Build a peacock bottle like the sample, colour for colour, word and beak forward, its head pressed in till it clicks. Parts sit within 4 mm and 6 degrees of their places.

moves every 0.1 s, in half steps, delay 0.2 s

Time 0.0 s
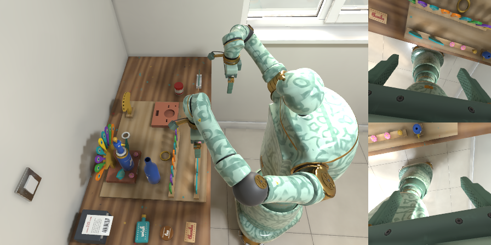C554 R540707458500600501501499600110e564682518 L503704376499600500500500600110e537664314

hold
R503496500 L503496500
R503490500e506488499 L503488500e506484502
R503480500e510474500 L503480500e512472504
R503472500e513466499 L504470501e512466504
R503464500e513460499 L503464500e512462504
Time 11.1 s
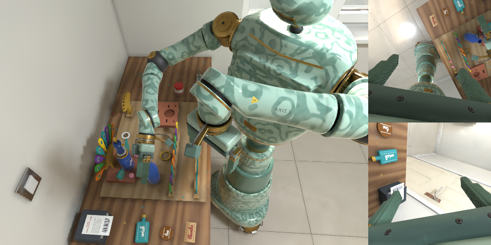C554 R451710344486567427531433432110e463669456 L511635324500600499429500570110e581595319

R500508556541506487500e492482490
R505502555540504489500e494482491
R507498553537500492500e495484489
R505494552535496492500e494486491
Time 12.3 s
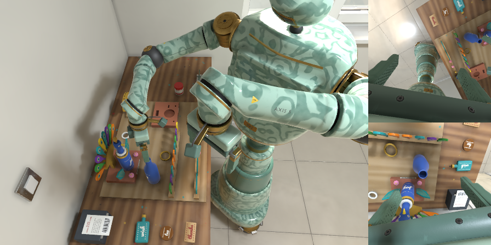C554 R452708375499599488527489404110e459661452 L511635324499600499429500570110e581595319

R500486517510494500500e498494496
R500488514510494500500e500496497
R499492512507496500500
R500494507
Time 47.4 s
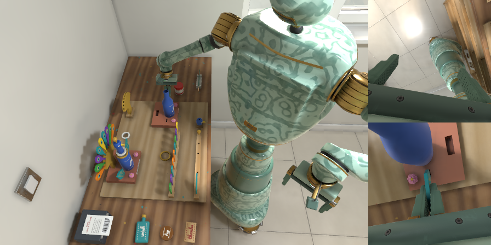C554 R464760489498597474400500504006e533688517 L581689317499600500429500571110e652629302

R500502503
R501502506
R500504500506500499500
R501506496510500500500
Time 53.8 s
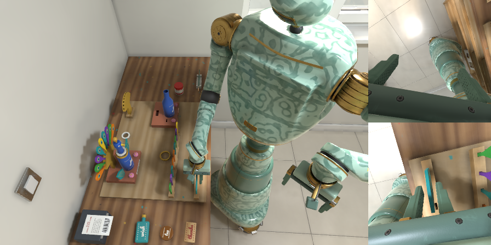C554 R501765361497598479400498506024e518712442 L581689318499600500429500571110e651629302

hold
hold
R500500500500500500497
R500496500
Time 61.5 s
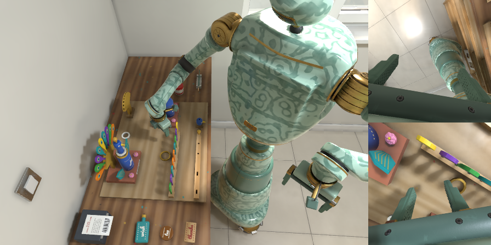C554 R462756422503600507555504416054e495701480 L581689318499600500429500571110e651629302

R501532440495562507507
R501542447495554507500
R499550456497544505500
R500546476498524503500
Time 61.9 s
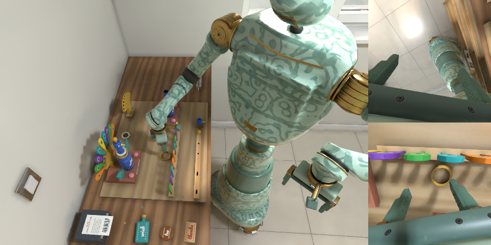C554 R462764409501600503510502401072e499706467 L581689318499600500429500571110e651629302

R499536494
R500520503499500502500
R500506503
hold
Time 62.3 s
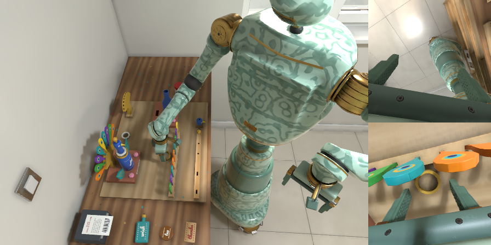C554 R462773404499600501495501400072e500708463 L581689317499600500429500571110e651629302

hold
R499510502
R500522503
R500526503
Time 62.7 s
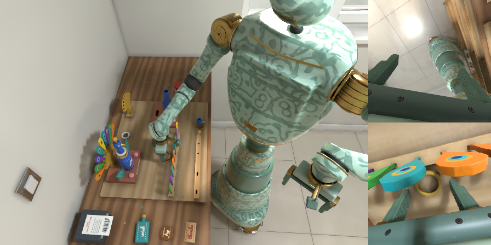C554 R462774404499600501495501400072e500708464 L581689317499600500429500571110e651629302

R500524503
R502516501
R500508500500500500481
hold
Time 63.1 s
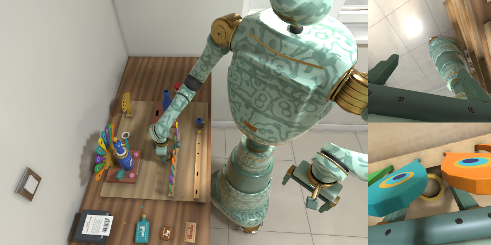C554 R462779405499600501495501400072e501708463 L581689318499600500429500571110e651629302

hold
hold
R502496501
R502478501500500500496
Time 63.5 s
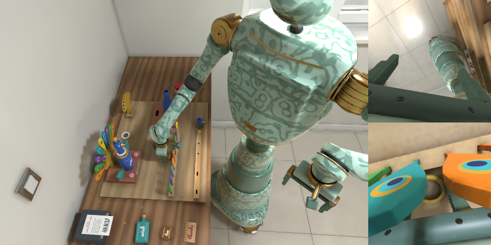C554 R462780405499600501495501400055e500708463 L581689318499600500429500571110e651629302

R500456503500504500500e506502509
R500434510500514500500
R502418518500526500500
R500406527501538498500
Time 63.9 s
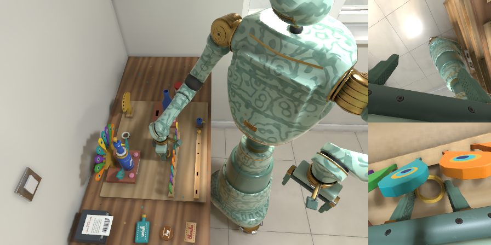C554 R462771405499600501490500400055e502708465 L581689317499600500429500571110e651629302

R500402534501548498500e514504512
R503406541501554498500
R502410550501556498500e494492533
R501420564501556498500e460464575
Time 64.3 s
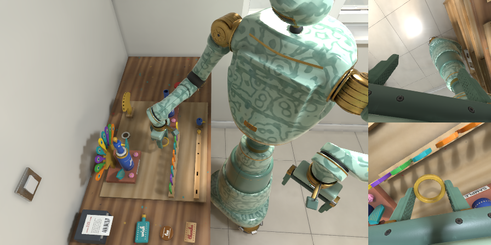C554 R463747414499600500452499412055e504709470 L581689317499600500429500571110e651629302

R504432578501558498500e441434612
R505448591501558498500e456424618
R507460598501556498500e491436606
R509468599500554497500e521450593
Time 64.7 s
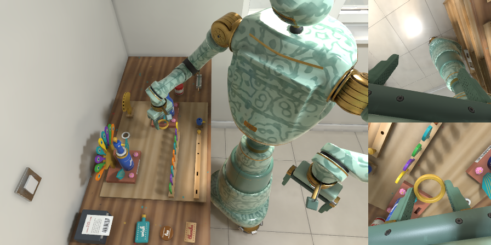C554 R463735429498600501423499436055e496697491 L581689318499600500429500571110e651629302

R508474601501552498500e538458582
R505476604501552498500e549464573
R505476604501552498500e556468563
R506476599501550498500e558472553
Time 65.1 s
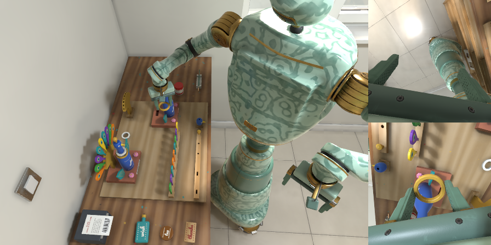C554 R464728454499600500403499476055e504688509 L581689318499600500429500571110e652629302

R505480591503546500500e557478540
R504500561503532500500e543496518
R501518530501516498500
R499516512500506500500
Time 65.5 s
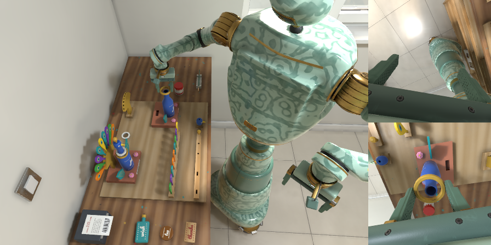C554 R465725469499600501400499503055e516685517 L581689318499600500429500571110e651629302

hold
hold
hold
R500506500
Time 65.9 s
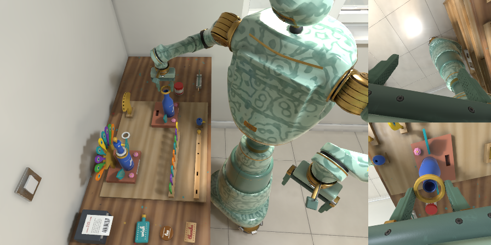C554 R465727470500600501400499505055e518686517 L581689318499600500429500571110e651629302

R498512499500500503500
R498522499
R500532500
R502544501
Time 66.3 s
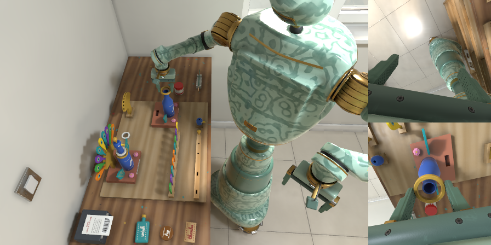C554 R465730470498600501400498505055e520689515 L581689318499600500429500571110e651629302

R502554501e530538465
R500554500e527536465
R500542500e521526473
R500524500
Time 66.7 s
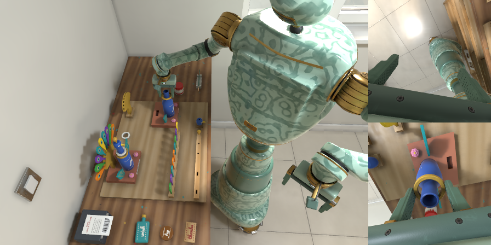C554 R465742470499600501400499505055e525696509 L581689318499600500429500571110e651629302

R502506501500500500512
R502500501
hold
hold
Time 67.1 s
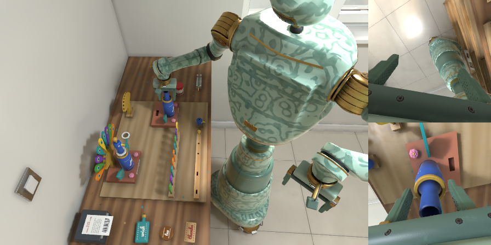C554 R465744471499600501400498505067e527698507 L581689318499600500429500571110e651629302

R500494500
R500476500
R500452500
R500430500e468462536
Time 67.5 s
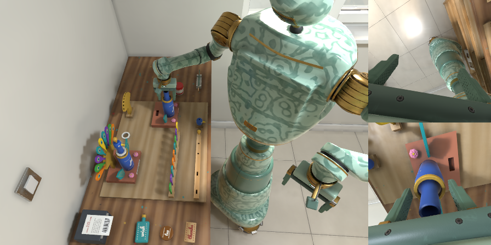C554 R465740471498600501400498505067e526697508 L581689318499600500429500571110e651629302

R495420497500502500500e457450541
R473436483497512500500e440456526
R446460469493522503500e428474501
R427486458492530504500e430496478
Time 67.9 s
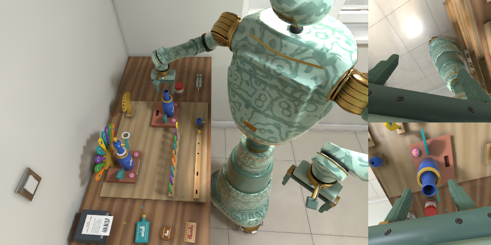C554 R462727469498600501400498509067e516687515 L581689318499600500429500571110e651629302

R419506455492534504500e437510461
R422526458491536506500e455526449
R428540460490536508500e471538441
R433552460490536508500e480544435
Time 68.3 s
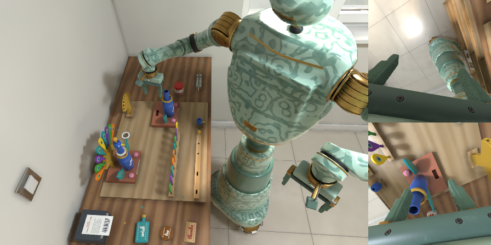C554 R446728460494600496406496534067e502689508 L581689317499600500429500571110e651629302

R433560460491536506497e485544431
R433564463491536506500
R433564463491536509500
R436564462491536509500
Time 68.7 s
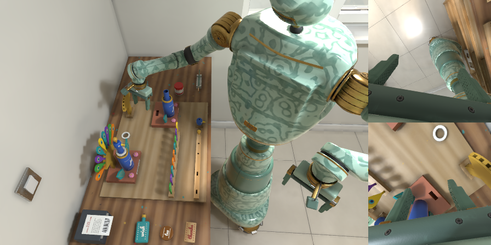C554 R429742450487599491421495561064e498697493 L581689318499600500429500571110e651629302

R436564462491536509500
R436564462493536507500
R436566462493534507500
R440570468493532507497
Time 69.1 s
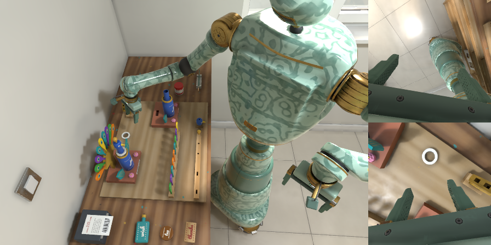C554 R414756442480597490441497581064e492700478 L581689318499600500429500571110e651629302

R451572473493526507497
R473562483497516505500
R495548494
R501526498500500503500
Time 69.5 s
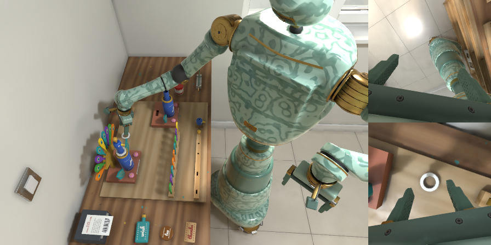C554 R405770438476596489455498589061e485698466 L581689317499600500429500571110e651629302

R503508500
hold
hold
hold
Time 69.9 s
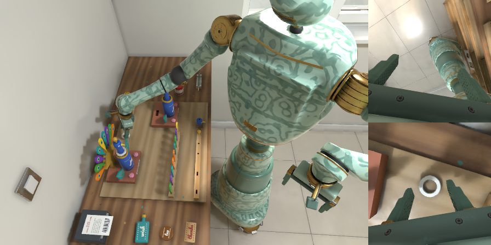C554 R405772438474596490455498589061e485698465 L581689318499600500429500571110e651629302

hold
R500510500
R500522500
R501528498
R501526498
R501516498
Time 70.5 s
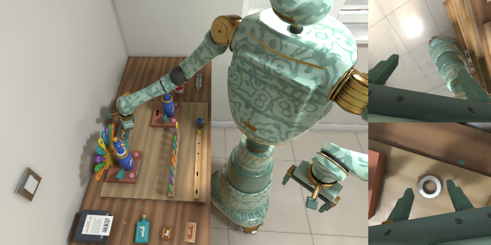C554 R405777438475596490455498589061e484697462 L581689318499600500429500571110e651629302

R502508501
hold
R500500500
R500500500498500499482
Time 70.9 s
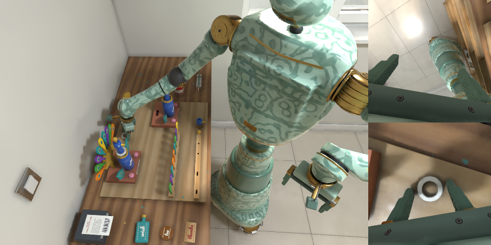C554 R406779438475596490455498589061e483697461 L581689318499600500429500571110e651629302

hold
R500498500500500500500
R500498500500500500497
hold
